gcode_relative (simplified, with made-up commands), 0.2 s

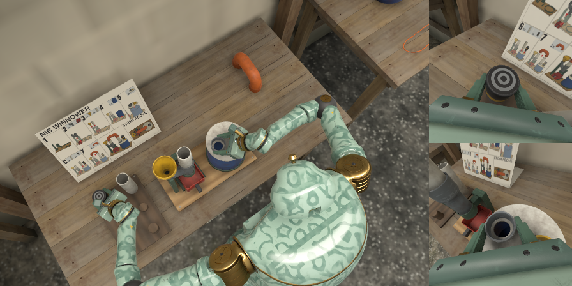R 477 3 184, 55 50 -67, 67 -74 0, 59. L 592 499 85, 74 31 -60, 39 -92 0, 55. Base. Camera 111 283 1495, 27 -19 -94, -57 -82 0

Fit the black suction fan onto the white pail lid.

T1 G91 G1 X-1.8 Y1.0 Z-2.1 A-0.4 B-0.6 C0.0 S42.0
T2 G91 G1 X0.0 Y0.0 Z0.0 A0.0 B0.0 C0.0 S39.7
